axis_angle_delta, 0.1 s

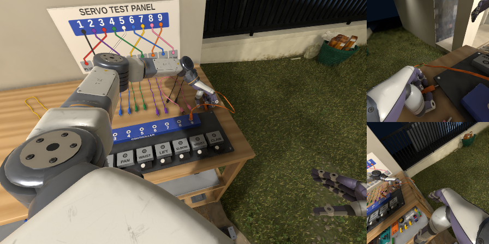R 425 -143 106, -21 82 -53, 98 15 -15, 96, tips 15 -12 123, 21 106 124, 4 106 125, -13 107 122, -28 104 102. L 585 304 -4, -34 -32 -89, -68 73 -1, 9, tips 18 -30 106, 18 -65 108, 6 -43 74, -10 -40 66, -21 -39 59. Base. Head 40 50. Camera 108 49 527, 49 41 -77, 64 -77 0

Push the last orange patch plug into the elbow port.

right position: 0.0 0.0 0.0; thumb: 0.0 0.0 0.0
left position: -0.1 0.0 -0.4; rotation: 0.41 0.65 0.63 0.4; gripper: 0.3; thumb: 0.0 -0.4 0.1; index: 0.0 0.5 0.0; middle: 0.0 0.0 -0.1; ring: 0.0 0.0 0.0; little: 0.0 0.0 0.0
base: 0.0 0.0 0.0
head: -0.2 -0.1
